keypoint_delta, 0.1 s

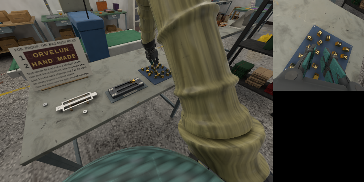R 153 450 776, 34 87 36, 72 1 -69, 25. Base. Camera 542, 0 72 70, 100 0 0

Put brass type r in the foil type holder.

R506511524529499484511499469 B500500500
